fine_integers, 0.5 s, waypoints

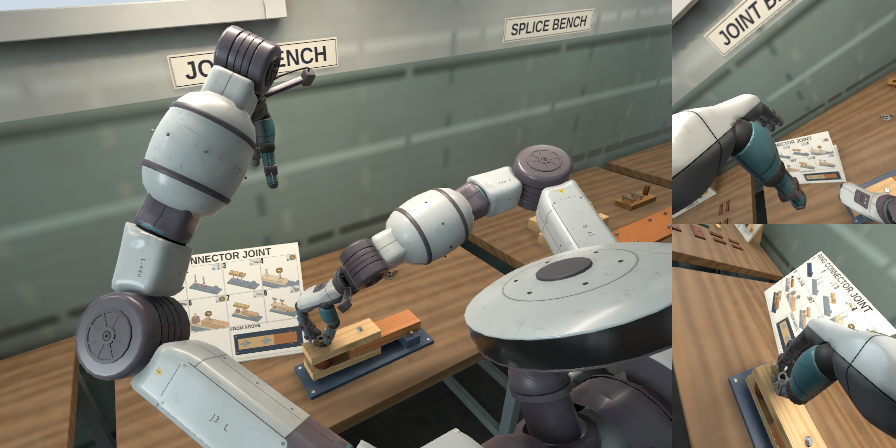R 634 127 991, -1 0 -100, 80 61 0, 12, tips 21 38 153, 34 69 155, 9 71 154. L 720 183 1406, 0 0 -100, -100 0 0, 119, tips 21 14 152, 30 -130 154, 6 -130 154. Base. Camera -76 387 1702, 80 -37 -48, -45 -89 -7
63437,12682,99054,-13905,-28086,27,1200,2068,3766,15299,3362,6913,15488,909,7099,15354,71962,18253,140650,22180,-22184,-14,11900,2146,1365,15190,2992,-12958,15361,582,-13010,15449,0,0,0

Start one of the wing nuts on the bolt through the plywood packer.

63462,12579,98955,-17179,-26242,78,0,2268,4667,15099,3178,6031,15162,907,7023,15340,71960,18248,140660,22180,-22186,-12,11900,2146,1365,15190,2992,-12958,15361,582,-13009,15449,12,-17,-3
